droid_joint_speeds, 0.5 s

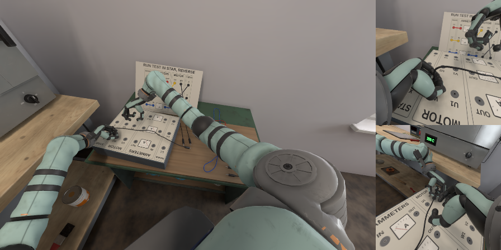R joints 61 23 -11 60 111 -112 11, 580 -107 173, -40 25 -88, 53 85 0, 12, tips 14 22 90, 14 57 92, 5 37 63. L joints 49 14 -23 67 75 -56 39, 610 -24 101, -17 -73 -66, -98 21 1, 0, tips 15 -33 90, 17 -40 91, 6 -38 53. Torso joints 217. Base. Head -36 41. Camera 144 -51 612, 50 -44 -75, -57 -81 9

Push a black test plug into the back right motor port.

[0.00, 0.00, 0.00, 0.00, 0.00, 0.00, 0.00, 0.85, 0.000, 0.000, 0.000, 0.000, 0.000, 0.000, 0.000, 0.000, 0.000, 0.00, 0.00, 0.00, -0.01, 0.00, 0.01, -0.02, 1.00, 0.000, -0.003, -0.001, 0.000, 0.000, 0.000, 0.000, 0.000, 0.000, 0.000, 0.000, 0.000, 0.000, 0.00, 0.00]
